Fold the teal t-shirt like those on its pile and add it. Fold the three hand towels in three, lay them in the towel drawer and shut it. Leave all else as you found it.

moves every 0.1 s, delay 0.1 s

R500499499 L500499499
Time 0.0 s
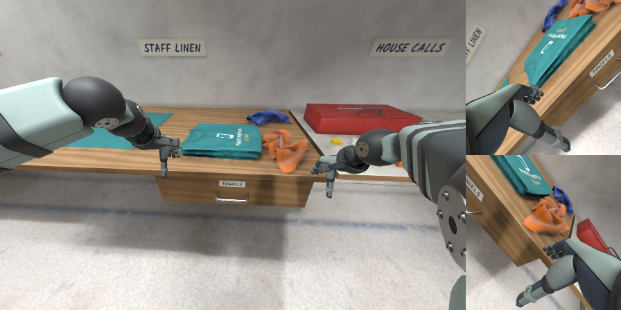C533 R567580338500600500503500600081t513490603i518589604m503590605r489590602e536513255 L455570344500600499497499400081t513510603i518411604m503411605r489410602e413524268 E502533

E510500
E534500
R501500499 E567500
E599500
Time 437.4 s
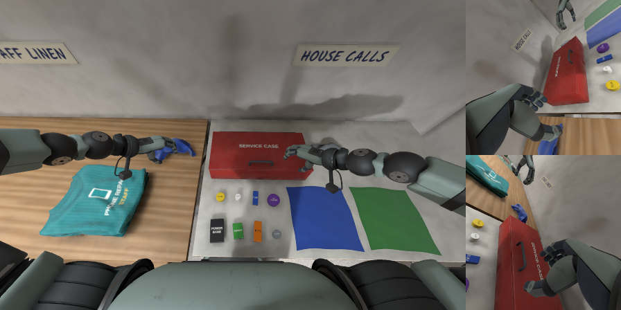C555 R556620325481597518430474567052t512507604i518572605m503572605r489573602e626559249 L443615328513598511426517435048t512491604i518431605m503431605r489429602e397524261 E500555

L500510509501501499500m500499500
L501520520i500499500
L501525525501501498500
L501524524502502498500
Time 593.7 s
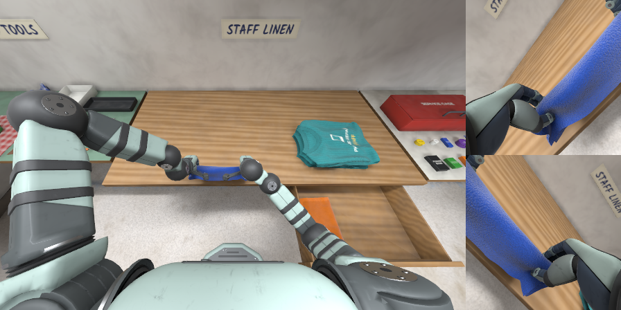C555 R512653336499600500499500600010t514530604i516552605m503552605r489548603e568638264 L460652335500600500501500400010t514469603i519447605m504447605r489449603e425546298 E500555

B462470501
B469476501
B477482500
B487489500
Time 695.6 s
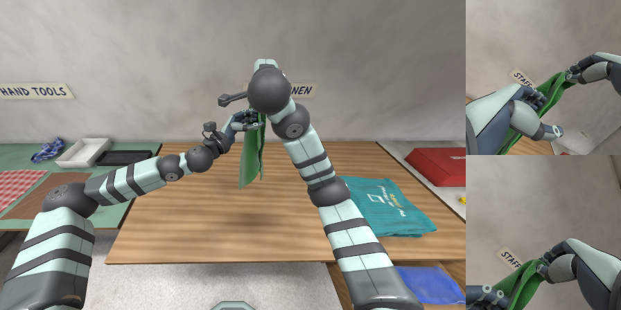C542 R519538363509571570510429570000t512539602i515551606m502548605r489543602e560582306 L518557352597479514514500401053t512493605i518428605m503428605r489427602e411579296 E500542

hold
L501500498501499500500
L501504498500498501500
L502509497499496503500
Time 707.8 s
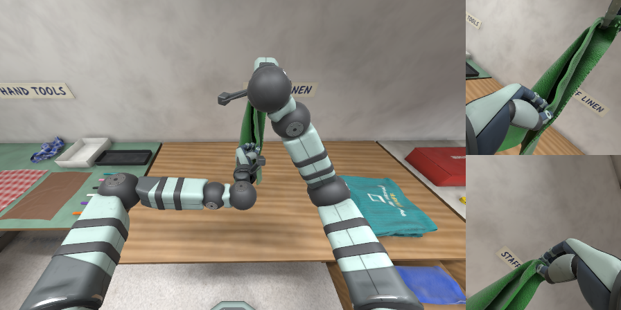C542 R519537363509571570510429570000t512539602i515551606m502548605r489543602e559581306 L521585353571510570570500429000t512464603i515453605m503453605r489457602e433580304 E500542

hold
Lt503476488
Lm501508496
Lt501476487
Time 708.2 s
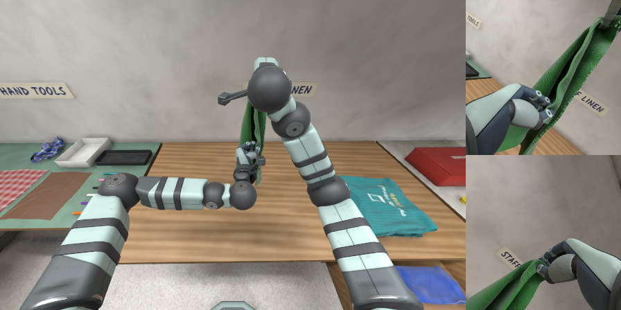C542 R519537363509571570510429570000t512539602i515551606m502548605r489543602e559581306 L521585353571510570570500429000t516464603i522453605m503453605r489458602e433580304 E500542

Lr500501500
hold
hold
hold
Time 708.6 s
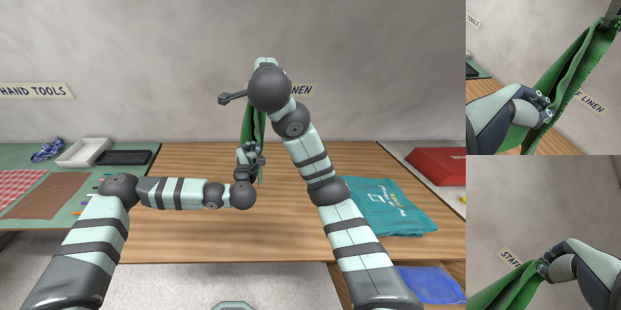C542 R519537363509571570510429570000t512539602i515551606m502548605r489543602e559581306 L521585353571510570570500429000t516464603i522453605m503454604r489458602e433580304 E500542

hold
hold
hold
hold
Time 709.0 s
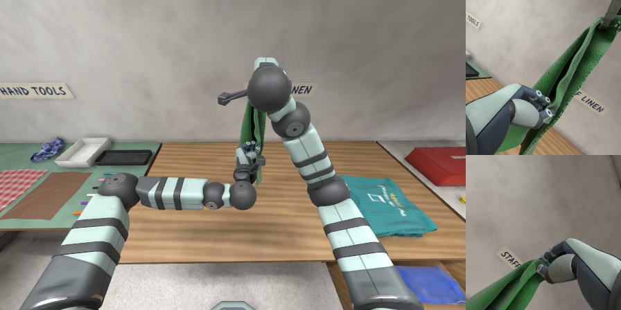C542 R519537363509571570510429570000t512539602i515551606m502548605r489543602e559581306 L521585353571510570570500429000t516464603i522453605m503454604r489458602e433580304 E500542

hold
hold
hold
hold
hold
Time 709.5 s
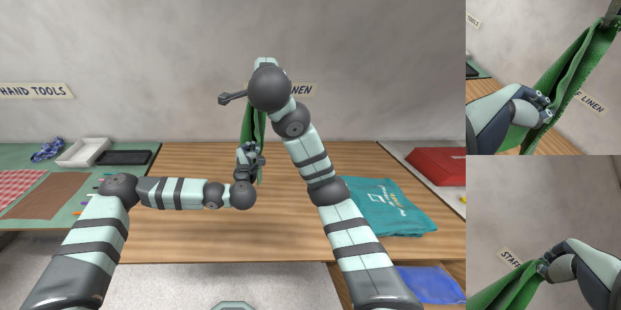C542 R519537363509571570510429570000t512539602i515551606m502548605r489543602e559581306 L521585353571510570570500429000t516464603i522453605m503454604r489458602e433580304 E500542

hold
hold
Re506497500
Re508494500
Re508492500
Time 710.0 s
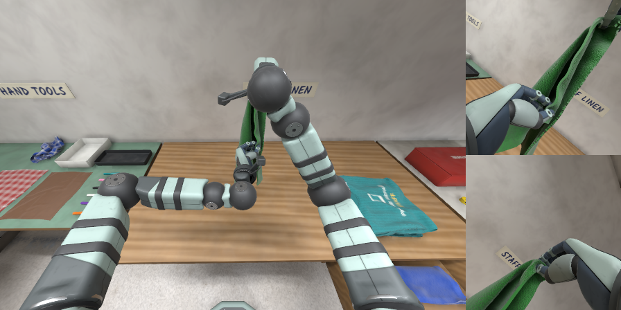C542 R518537363509571570510429570000t512539602i515551606m502548605r489543602e560581306 L521585353571510570570500429000t516464603i522453605m503454604r489458602e433580304 E500542

hold
Re504492500
Re504489500
Re502490500
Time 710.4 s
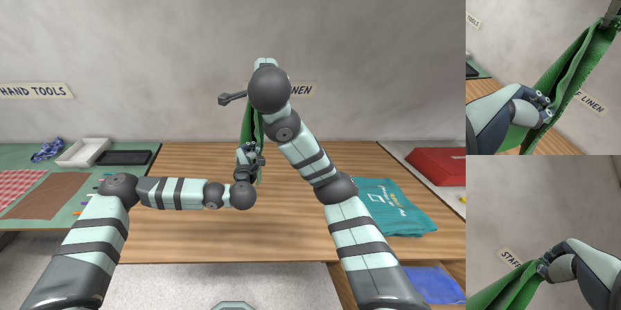C542 R519537363509571570510429570000t512539602i515551606m502548605r489543602e563578306 L521585353571510570570500429000t516464603i522453605m503454604r489458602e433580304 E500542

Re500491500
Re500490500
hold
hold
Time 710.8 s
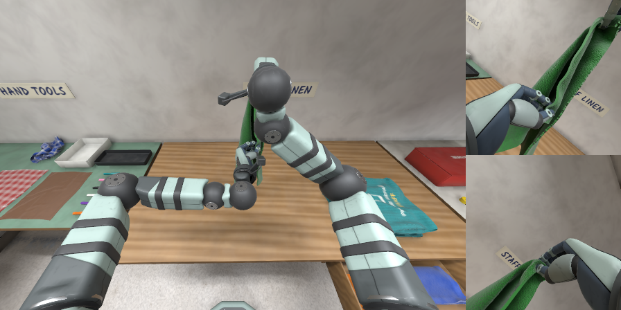C542 R519537363509571570510429570000t512539602i515551606m502548605r489543602e564573305 L521585353571510570570500429000t516464603i522453605m503454604r489458602e433580304 E500542

hold
hold
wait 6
Le498505498
hold
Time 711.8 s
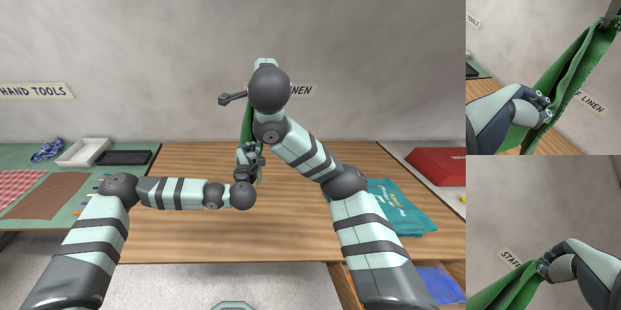C542 R519537363509571570510429570000t512539602i515551606m502548605r489543602e564572305 L521586353571510570570500429000t516464603i522453605m503454604r489458602e433580304 E500542

hold
Le501503500
Le500501499
Le500501499
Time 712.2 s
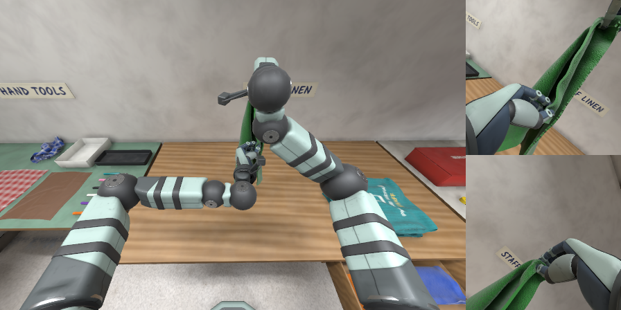C542 R519537363509571570510429570000t512539602i515551606m502548605r489543602e564572305 L521585353571510570570500429000t516464603i522453605m503454604r489458602e433580304 E500542

Le500501499
Le501502500
L500499499e500500500
L499499499500500501500e499502499
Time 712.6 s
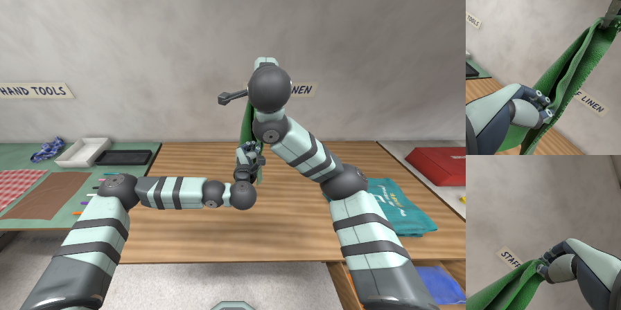C542 R519537363509571570510429570000t512539602i515551606m502548605r489543602e564572305 L521585353571510570570500429000t516464603i522453605m503454604r489458602e433580304 E500542

R501500500 L493497501500500505500e493507498
R502501502 L487495503500501509500e513512501
R502501503 L483494504500501510500e498513498
R503501503499501499500 L476495506500501513500e482520494
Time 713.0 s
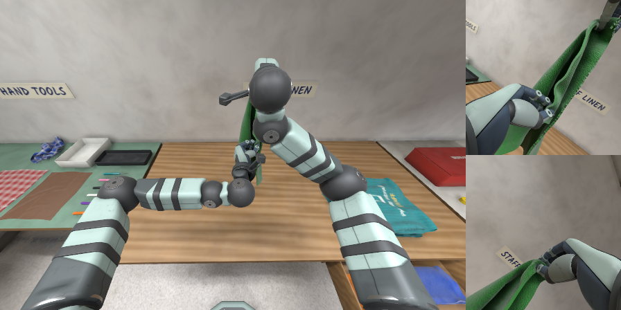C542 R519538364509571570510429570000t512539602i515551606m502548605r489543602e564573305 L521584354571515569569504428000t516464603i522453605m503454604r489459602e432583304 E500542

R504501503 L473495506500500514500e473525489
R502501502e498509500 L479494504500500512500e481523490
R502501502e498511500 L483494504500501511500e491523493
R504501502500501500500e497508500 L485494504500501511500e523482510
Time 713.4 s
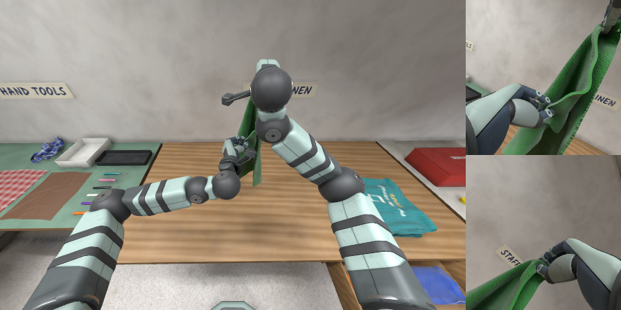C542 R521539366511571569510430571000t512539602i515551606m502548605r489543602e564575305 L511583357567528568567516427000t516464603i522453605m503454604r489459602e425591301 E500542

R504501503 L486495504500501511500e523472512
R504502503 L476492506499499514500e519469512
R503502503 L465491508498498517500m501508497e509474508
R502501502499500499500 L463491507498498518500e500478504
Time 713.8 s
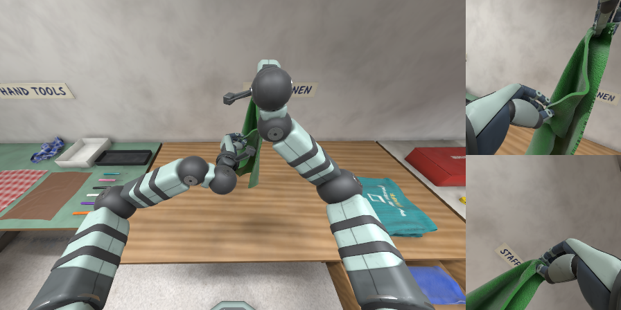C542 R522540368511572569510430571000t512539602i515551606m502548605r489543602e563577305 L506581359564538567562526426000t516464603i522453605m503454604r489459602e428587302 E500542

R501502502499501499500 L471491506498499516500e494482501
R500503502 L481491504499500513500t500476487e491479499
R501504502 L486492504500500512500e488475499
R503503502 L487492504500501512500e485474496
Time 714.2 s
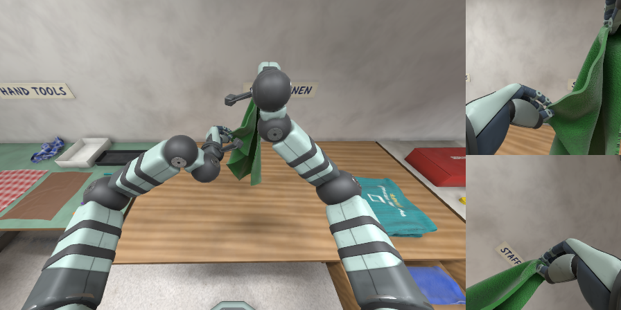C542 R523541370513572568510431571000t512539602i515551606m502548605r489543602e564578305 L496578362555551566555537425000t516464603i522453605m503454605r489459602e425578302 E500542

R503503502500501499500 L487492503499501511500m501508496e485474494
R501504502499501499500e500507499 L487491503499501511500e487475494
R500504501e500508499 L487490503500500511500e488475494
R500506501e499507500 L488491504500500511500e490478493
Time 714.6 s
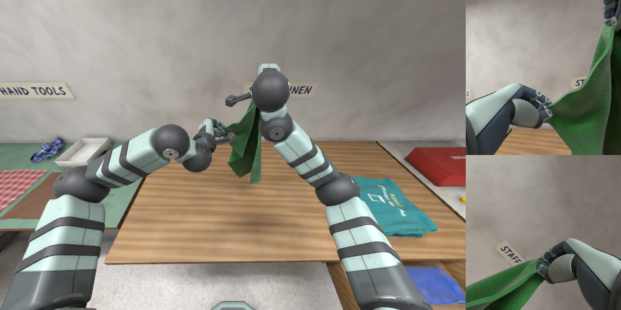C542 R523543371514573567510431572000t512539602i515551606m502548605r489543602e564579305 L491575364548559565548544424000t516463603i522453605m504454605r489459602e421569300 E500542

R500505502 L489490504499501511500e491478492
R500506502 L489490504499501511500e492479492
R500506502499501499500 L489490504500501511500e494480492
R500505502 L488490505500501511500
